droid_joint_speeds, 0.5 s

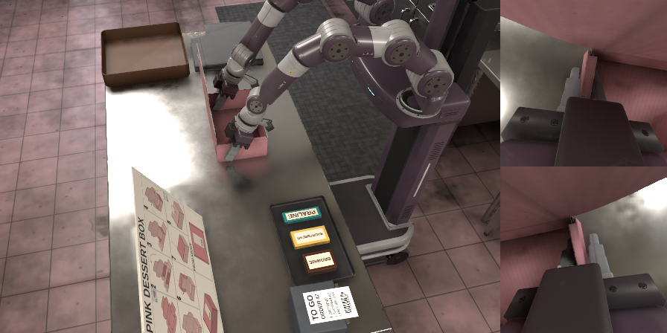R joints -9 49 23 73 -36 14 45, 619 -132 30, 43 -7 -90, -6 -100 5, 19. L joints -10 50 24 69 -19 14 25, 625 112 29, 42 1 -91, -4 -100 -3, 14. Torso joints 767. Base. Camera 790 1062 1086, -16 -63 -76, -97 23 1

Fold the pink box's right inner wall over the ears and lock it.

[0.00, 0.04, -0.02, -0.03, 0.02, 0.01, -0.02, 0.86, 0.00, 0.01, 0.00, -0.02, 0.00, 0.01, 0.01, 0.87, 0.000, 0.000, 0.000, 0.000]
